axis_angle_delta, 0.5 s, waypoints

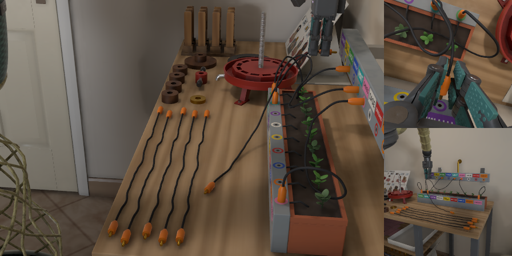R 978 -38 220, -1 0 -100, 24 97 0, 13. Base. Camera 494 -1295 642, 11 89 -45, 99 -12 0

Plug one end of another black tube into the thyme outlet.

position: 1.6 -0.1 0.0; rotation: -0.02 0.01 1.00 0.4; gripper: 0.0
base: 0.1 0.0 0.0
